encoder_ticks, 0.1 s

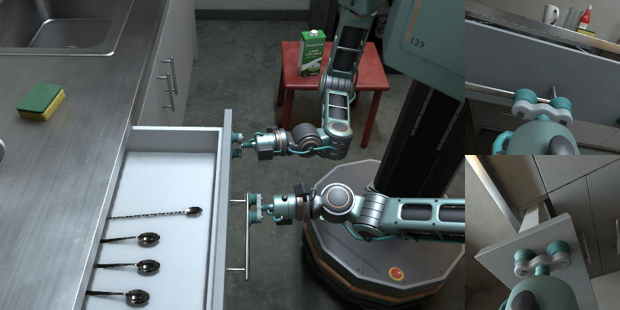R joints -1 6 144 107 -74 7 88, 511 -272 20, 80 -60 1, 11 12 -99, 0. L joints 68 15 68 84 -29 25 74, 625 -106 36, 70 -70 -14, -71 -70 0, 40. Torso joints 606. Camera 991 251 766, -46 -50 -74, -73 69 -1
2041,2111,3691,3264,1210,2130,3050,0,2826,2215,2818,3003,1721,2330,2888,40,606

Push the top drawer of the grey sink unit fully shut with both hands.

2087,2149,3730,3206,1243,2173,3108,0,2826,2130,2844,2856,1775,2282,2943,40,605
